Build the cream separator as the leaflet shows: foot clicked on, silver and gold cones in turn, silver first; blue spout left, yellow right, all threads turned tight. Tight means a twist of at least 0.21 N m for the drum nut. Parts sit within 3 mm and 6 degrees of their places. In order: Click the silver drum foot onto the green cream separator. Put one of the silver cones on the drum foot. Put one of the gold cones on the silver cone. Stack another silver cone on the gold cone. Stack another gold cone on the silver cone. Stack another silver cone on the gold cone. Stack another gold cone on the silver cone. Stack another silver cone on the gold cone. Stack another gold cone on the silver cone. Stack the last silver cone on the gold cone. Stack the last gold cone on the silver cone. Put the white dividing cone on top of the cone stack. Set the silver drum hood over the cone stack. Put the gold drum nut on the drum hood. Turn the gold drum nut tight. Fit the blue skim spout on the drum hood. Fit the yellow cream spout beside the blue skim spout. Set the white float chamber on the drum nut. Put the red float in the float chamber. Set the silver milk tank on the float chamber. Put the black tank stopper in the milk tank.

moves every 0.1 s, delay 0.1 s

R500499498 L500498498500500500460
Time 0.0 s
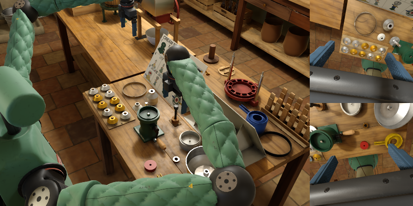C541 R523705469500600500555500417110e549669347 L468692602500600500555500417110e344659587

R501497496 L501502495500499500460
R503494493 L503508489500498500460
R508488487 L506517479500497500500
R514482480 L510526469500495500460e512502502
R517479475 L513533463500493500474e515501502
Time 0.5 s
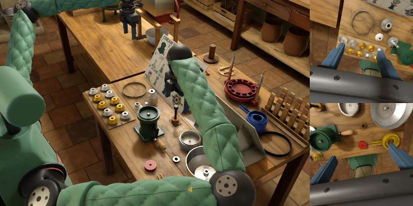C541 R525702466500600500555500417110e548669345 L471698596500600500558500419060e345660588

R517478474 L513536460500493500500e517501502
R513482479 L513536461500493500500e519502502
R508488486 L513536462500493499500e522505503
R504493493 L513537462500493499500e524516508
L513538461500493500500
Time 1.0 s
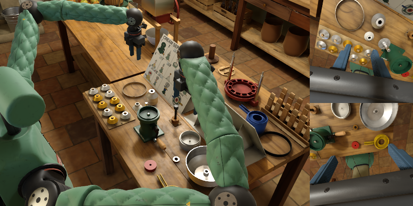C541 R533693456500600500555500417110e546669335 L478718575500600501569500427044e351660589

R500498499 L513538461499493500500
L514536460499493499500
L514536459500493499500e534500498
L514536460500493500500e537499497
L513535462500493500500e538501497
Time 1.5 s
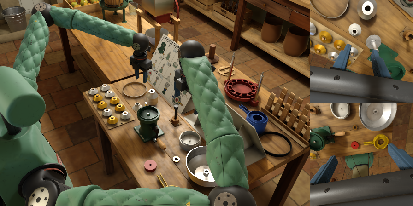C541 R533693455500600500555500417110e546669334 L486740554500600500578500437044e365664590

L512535463500493500500e538503496
L510529468500494499500e534504496
L506519479500496499500e524505498
L503509489e516504499
L500503496e509504500
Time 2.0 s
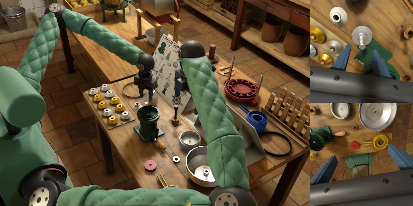C541 R533693455500600500555500417110e546669334 L492756538500600501584501446044e380664588

L499499499499500500500e506503500
hold
hold
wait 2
R498498499 L499498499
L498497499
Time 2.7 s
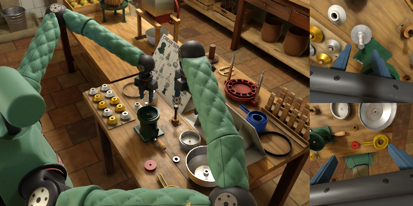C541 R533693455500600500555500417110e546669334 L492756538500600500584500446044e381664588

hold
R499498499 L499499500
hold
L500500500
L500504500
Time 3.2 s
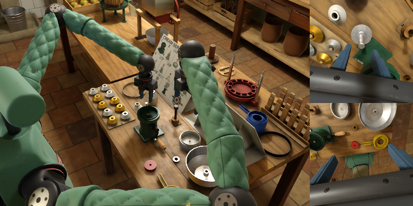C541 R533692455500600500555500417110e546669334 L492756538500600500584500446044e381664588

L500510500
L499519500
L499526500
L499526500e513513502
L499522499e512510501
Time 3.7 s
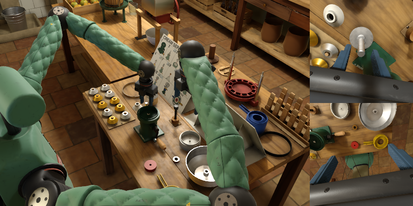C541 R533692455500600500555500417110e546669334 L492766538500600500584500446044e383668589

L499512499e510506500
L499506499e508505500
hold
hold
L499499500500500500460
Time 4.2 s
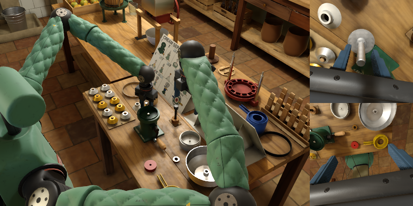C541 R533692455500600500555500417110e546669334 L492771538500600500584500446044e386670589

L499499500500500500460
L499499500500500500464
hold
L499496499
L499489499
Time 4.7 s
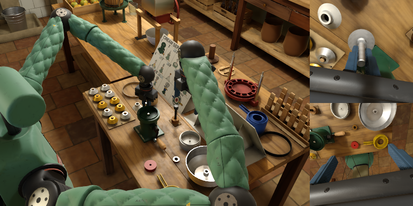C541 R533692455500600500555500417110e546669334 L492771538500600500584500446015e386670589

L500479500
L499465500
L499452499e493484495
L500445498501499499500e494479492
L500445496e496481492
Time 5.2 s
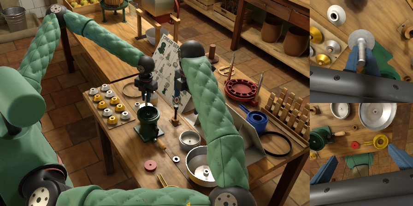C541 R533692455500600500555500417110e546669334 L492754538500600500584500446015e381665588

L500447491500498500500e500482491
L501451485500497501500e505481489
L503466475500497500500e513483488
L504481466500495500500e520485488
L504493457500494500500e527486486
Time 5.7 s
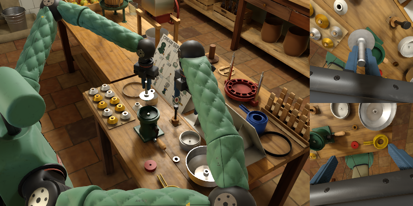C541 R533692455500600500555500417110e546669334 L493731529500600501587500451015e380653583

L504501455500494500500e530489486
L503503465500495500500e526494489
L502501478499497500500e518498493
L500500490
hold
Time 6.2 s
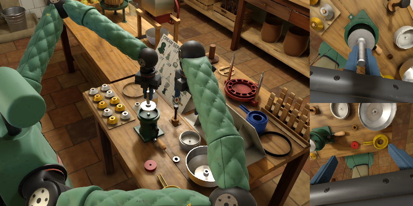C541 R533692455500600500555500417110e546669334 L495732511500600500591500458015e390646576

L498498501
hold
hold
L499499500
L499502500
L499506501
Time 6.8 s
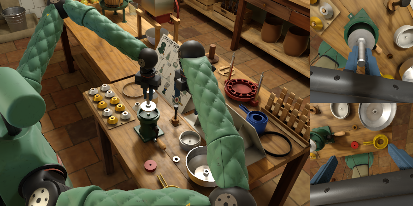C541 R533692455500600500555500417110e546669334 L495732511500600500591500458015e391647576

L499511501
L499514500
L499512500
L499508500
L499503500
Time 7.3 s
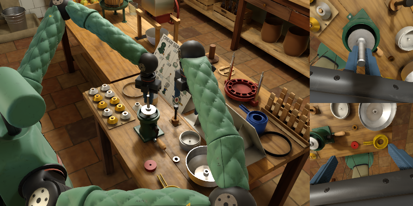C541 R533692455500600500555500417110e546669334 L495738512500600500591500458015e393649577

L498501500
hold
L499501500
hold
L499502500e505501499
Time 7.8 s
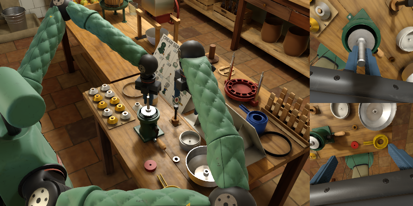C541 R533692455500600500555500417110e546669334 L495740512500600500591500458015e393650577

L499499500e505504501
Le505506502
hold
hold
hold
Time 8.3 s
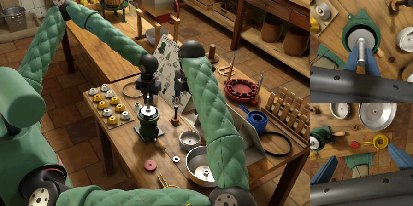C541 R533692455500600500555500417110e546669334 L495740512499600500591501458015e393650577

L499500500500504499500
L499501500500509499500
L499502500500510499500
L499501500500510499500
L499501500500511499500
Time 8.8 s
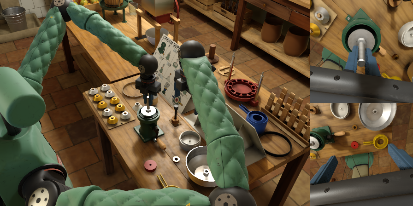C541 R533692455500600500555500417110e546669334 L495740511500600500585500448015e393651578

L499501500500511499500
L499501501500510500500e505506502
L499501500500510500500
L499499500500510499500
L499498500500510499500
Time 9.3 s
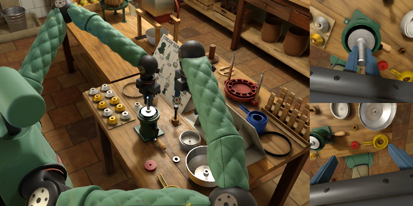C541 R533692455500600500555500417110e546669334 L495741511500600500573500432015e393654580

L499498500500510500500
L499498500500511500500
L499498500500498500500
L499498500500494500500
hold
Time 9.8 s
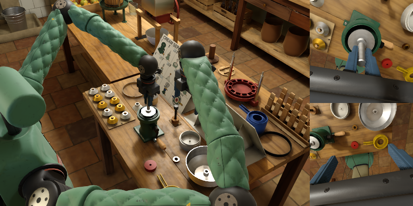C541 R533692455500600500555500417110e546669334 L495741512500600500568500427015e393656581

hold
hold
L498502500
L498505500
L499506500
L499506500
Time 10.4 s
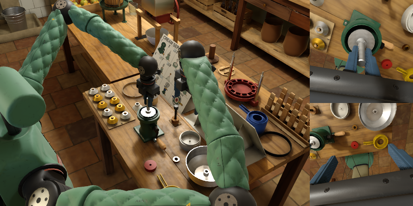C541 R533692455500600500555500417110e546669334 L495742512500600500568500426015e394656581

L499507500e507503499
L499509500e507504500
L499511500500499500500
L499512500
hold
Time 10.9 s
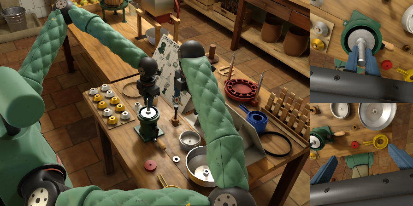C541 R533692455500600500555500417110e546669334 L495743512500600500568500426015e394656581

hold
L499504500500500500500
L499498500
L499496500
hold
hold
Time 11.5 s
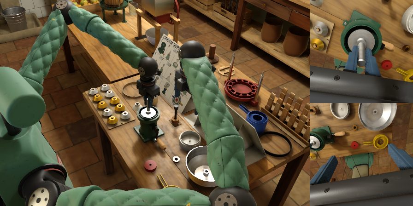C541 R533693455500600500555500417110e546669334 L495743512500600500568500427015e394656581

hold
hold
L499497500
L499499500500500500525
hold
hold
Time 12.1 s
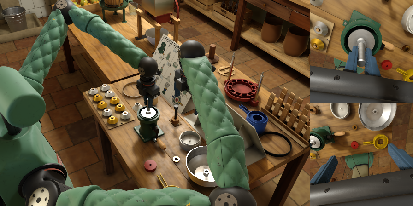C541 R533692455500600500555500417110e546669334 L495743512500600500568500427016e394656581

hold
L499498500
L498491500
L498481500
L497469501500499500500e494491497
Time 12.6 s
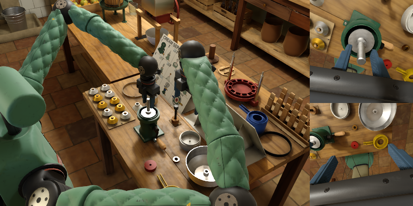C541 R533692455500600500555500417110e546669334 L495741512500600500568500427040e394656581

L494462503500498500500e490488496
L487468509500495500500e483493501
L479480515500492500500e477499506
L471498522500489500500e471507511
L467512526500487500500e467513514
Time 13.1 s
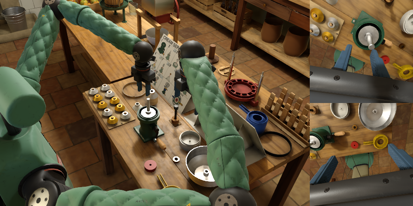C541 R533692455500600500555500417110e546669334 L489726517500600500575500433040e383651581

L466523527500487500500e468518514
L468529524500487500500e471521514
L470535522500488500500e475523514
L474539520500490500528e480523513
L477543517500491501500e486524512
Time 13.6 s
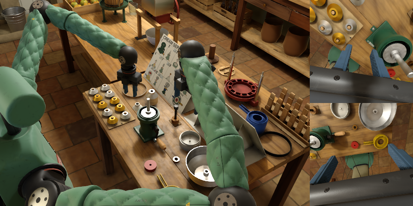C541 R533692455500600500555500417110e546669334 L472742530501600500588499453040e364660588

L480546514500492501500e491534514
L485545510500494500500e495541515
L489544508500496500500
L493535504501498500500
L497522500
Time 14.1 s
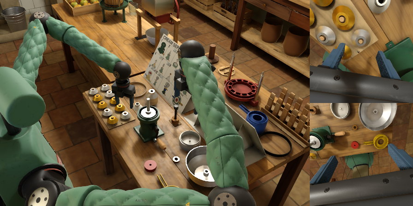C541 R533692455500600500555500417110e546669334 L463767537500600499593500464068e357677595

L499511499
hold
L500498499
hold
hold
hold
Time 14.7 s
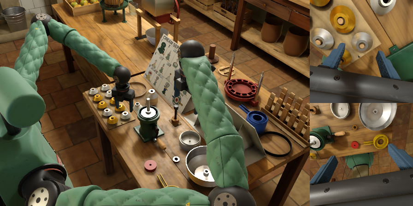C541 R533692455500600500555500417110e546669334 L463772537500600500593500464068e358680596

hold
L500498499
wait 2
L500503499
L500508499500499500500e506512504
L500515499e507522506
L499521499
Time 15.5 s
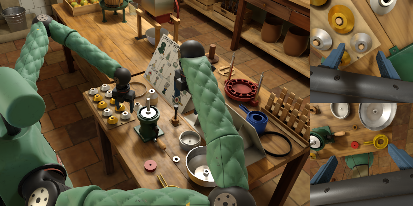C541 R533692455500600500555500417110e546669334 L463774537500600500593500465068e358682597

L499520499
L499515499
L500509499
L500504499
hold
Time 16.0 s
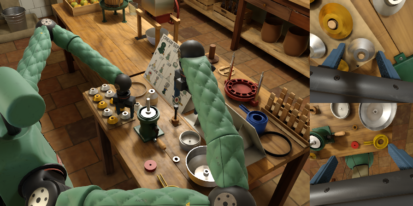C541 R533692455500600500555500417110e546669334 L463783537500600500593500465068e360688598

L499499499
L499499499500500500482
hold
hold
hold
L500497499
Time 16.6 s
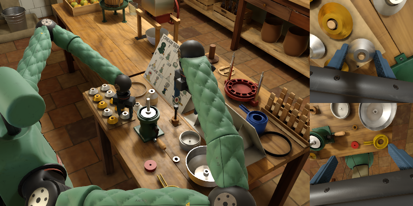C541 R533692455500600500555500417110e546669334 L463783537500600500593500465056e361688598

L500491499500500500494
L500482499
L499467499e497487497
L500455499e495482496
L504449496500501500500e499481495
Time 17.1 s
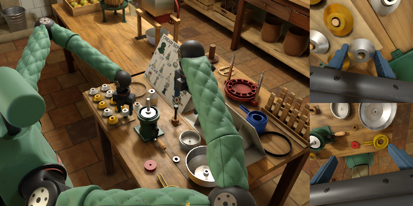C541 R533692455500600500555500417110e546669334 L463776537500600500593500465056e358685598

L508449492500502500500e506480494
L513451489500503500500e514478493
L518450485500503500500e521476492
L521454482500504500500e527476490
L524456480500505500500e531476489
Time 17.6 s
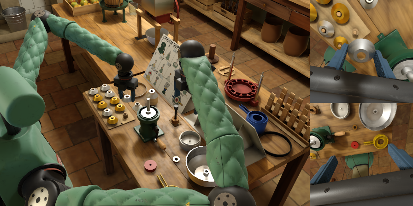C541 R533692455500600500555500417110e546669334 L469749532500600500592500461056e361673594

L526459478500505500500e535477487
L529462475500505500500e538478486
L532469473500506500500e542481485
L532476473500507500500e543485485
L528488476500506500500e540492487
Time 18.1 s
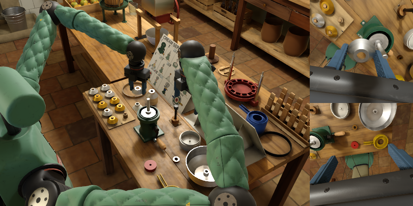C541 R533692455500600500555500417110e546669334 L485728520500600500588500452056e378660586

L522500481500504499500e533499491
L514509489e524504495
L505512495500501499500
L500508499
hold
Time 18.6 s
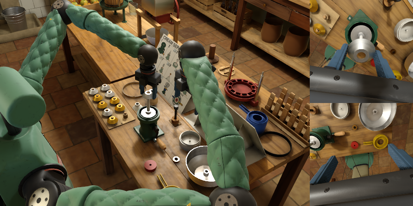C541 R533692455500600500555500417110e546669334 L495729511500600500584500446056e391657582

hold
hold
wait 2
L498499501
hold
hold
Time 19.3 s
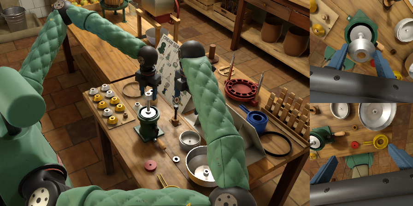C541 R533692455500600500555500417110e546669334 L495729512500600500584500446056e391658582

L499499500
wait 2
L498504500
L498511499
L499516499
L499521500
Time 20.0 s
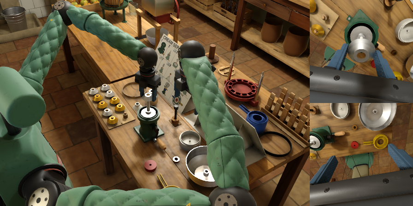C541 R533692455500600500555500417110e546669334 L495732512500600500584500446056e392659583

L499526500e510513503
L498531500e511514503
L499532500e512515503
L499527500e510514503
L499519500
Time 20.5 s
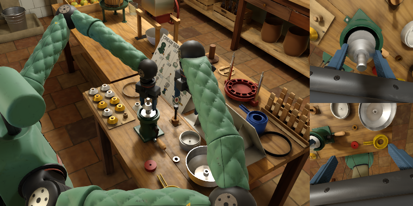C541 R533692455500600500555500417110e546669334 L495747512500600500584500446056e395664584

L499510499
hold
L498500500
hold
hold
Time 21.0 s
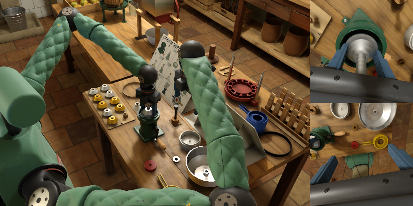C541 R533692455500600500555500417110e546669334 L495753512501600500584500446056e397667585

L499499500500500501510
hold
hold
hold
L499497500
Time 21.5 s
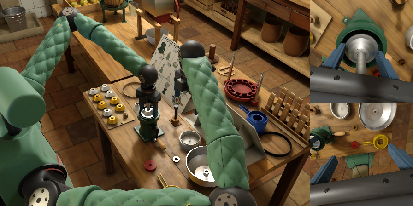C541 R533692455500600500555500417110e546669334 L495754512499600500584501446066e397667585

L499491500
L499483500
L498478499
L496477497e497493498
L486484492500499499500e494494499
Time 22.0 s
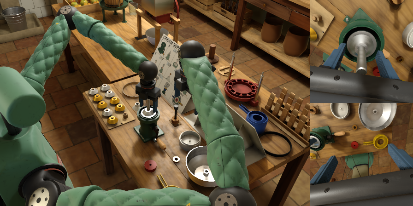C541 R533692455500600500555500417110e546669334 L495747511500600500584500446066e396665585

L475495487500498500500e491497502
L463505485500497500500e487501505
L455512486500496500500e482505508
L451517492499495500500e476509510
L452520501499494500500
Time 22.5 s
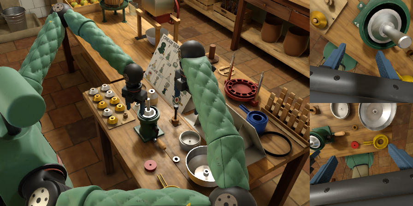C541 R533692455500600500555500417110e546669334 L477748505500600500587500451066e387663586

L455521510500495501500
L457523518500495501503
L462524526500495500500e456526515
L466525532500495500500e453527513
L473523534500496500500e457528510
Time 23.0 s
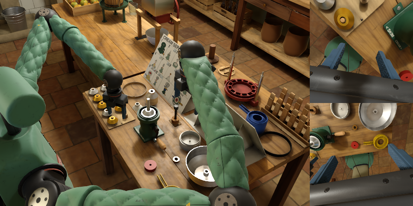C541 R533692455500600500555500417110e546669334 L455761514500600500591500459069e365672593

L479522535500496500500e461528508
L487518526
L494513515
L498506506
hold
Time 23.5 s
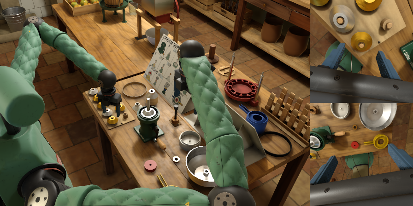C541 R533692455500600500555500417110e546669334 L447771528500600499593499464069e346685597

hold
hold
hold
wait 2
L501498498
hold
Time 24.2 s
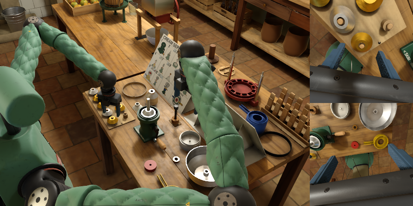C541 R533692455500600500555500417110e546669334 L447771528500600500593500464069e346685597

hold
L499499499
hold
L499501499
L500505499500499501500
L500511499
L500519499
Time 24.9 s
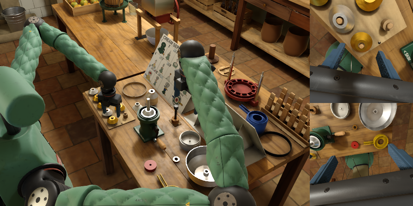C541 R533692455500600500555500417110e546669334 L447773527500600500593500464069e347685597

L499521499
L499517499e507518504
L499512499e504519504
L499507499e505513502
L499502499e504504501
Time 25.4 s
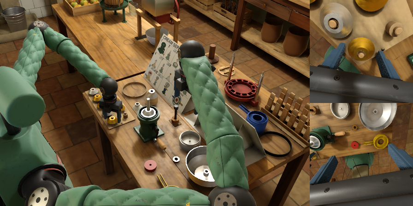C541 R533692455500600500555500417110e546669334 L447783527499600499593500464069e350692599

hold
L500499499
L500499499501500500481
hold
hold
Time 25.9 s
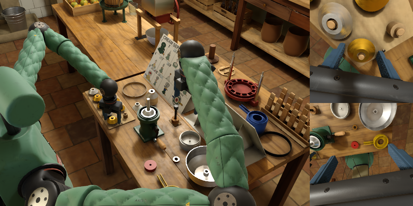C541 R533692455500600500555500417110e546669334 L447783527499600500593501464069e350693599

hold
L499497499
L500490499
L500480499
L501466499
